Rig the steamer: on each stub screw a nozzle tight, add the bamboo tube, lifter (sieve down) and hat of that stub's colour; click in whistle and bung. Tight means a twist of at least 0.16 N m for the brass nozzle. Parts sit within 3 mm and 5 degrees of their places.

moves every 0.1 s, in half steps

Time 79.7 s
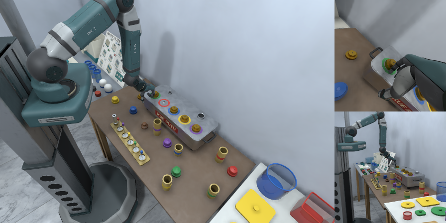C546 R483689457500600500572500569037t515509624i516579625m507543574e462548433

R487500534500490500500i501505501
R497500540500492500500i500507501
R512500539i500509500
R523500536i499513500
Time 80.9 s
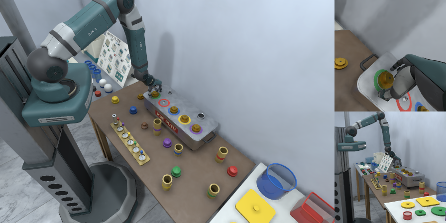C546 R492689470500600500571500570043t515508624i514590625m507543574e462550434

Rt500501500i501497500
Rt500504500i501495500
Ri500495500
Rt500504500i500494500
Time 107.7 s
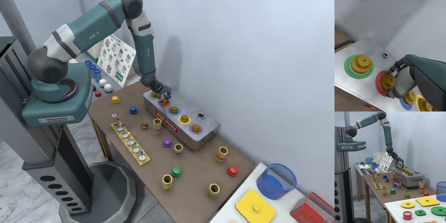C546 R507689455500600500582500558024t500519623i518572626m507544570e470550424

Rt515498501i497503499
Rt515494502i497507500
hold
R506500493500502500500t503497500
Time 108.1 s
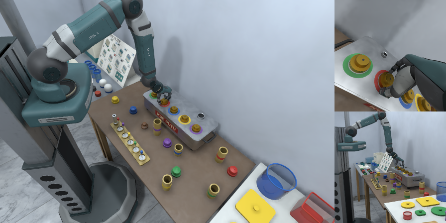C546 R507689454500600500582500557032t515514625i515579625m507544570e470550424

hold
hold
hold
Rt500501500m500500503
Ri500501500m500500504
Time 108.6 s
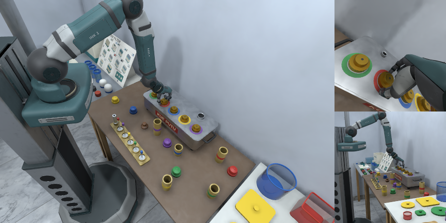C546 R507689453500600500582500557033t515513624i515579626m507544571e471550424

Rt500499500i500503500
R500490500t500497500i500504500
R500476500
R498468500
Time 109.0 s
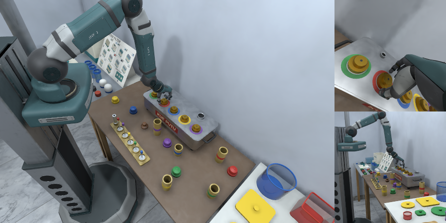C546 R507687453500600500582500557037t515512624i515582626m507544574e470548423

R498468500
R500478500
hold
R500498498
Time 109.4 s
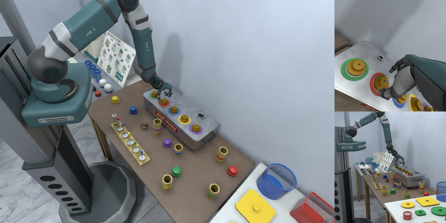C546 R507682453500600500582500557037t515511624i515583626m507544574e468544422

hold
hold
Rt500498500i500502500m499500502
Rt500492501i502509501m499502516
Rt500485501i505513501m498519539
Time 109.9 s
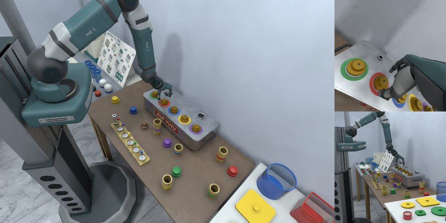C546 R507682453500600500582500557041t515508625i515586626m506544578e468544422

Rt500481499i506518499m499543547
Rt501485497i506513498m501553533
Rt501491498i504509498m502542514
Rm502526501
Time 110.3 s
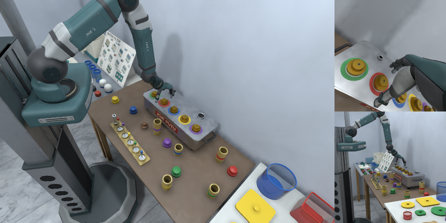C546 R507682453500600500582500557095t515489623i523604625m506594626e468544422

hold
hold
R500490500t500505501i501498501m500498500
R499476496t500517501i501488501m500488500
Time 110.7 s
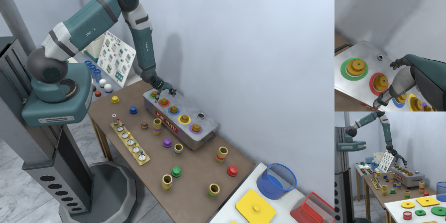C546 R507682453500600500582500557096t516488623i523606624m507606625e467543421

R495464476500504500500m500488500
R489462455500506500500t499513500i500488500m500488500
R483478435500510500500i500489500m500488500
R480500422500514502500t500504500i500499500m500499500
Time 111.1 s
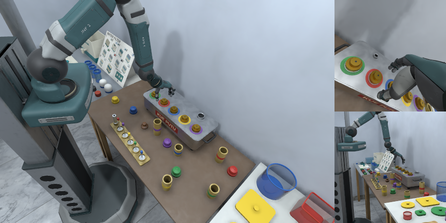C546 R505675445500600500585500553069t515506624i524590625m507590625e465536416

R481516418500516502500t500509500i500498500m500498500
R481526418500516500500t500504500i500496500m500496500
R481532418500516500500i500496500m500495500
R484536423498516500500i500495500m500495500
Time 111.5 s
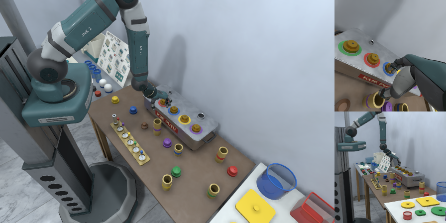C546 R500679428500600500591500542059t515511624i524586626m507585625e471539410

R488546442498512500500t500504500i500499500m500499500
R493554464500508500500t500499500i500498500m500499500
R498546481
R500532492
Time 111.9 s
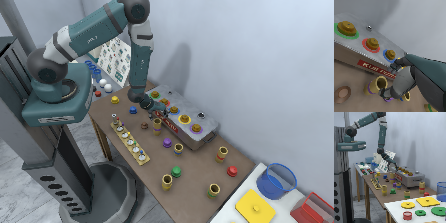C546 R499689419500600500593500536057t515511624i524584626m507584625e478549407

R498516498
hold
hold
hold
hold
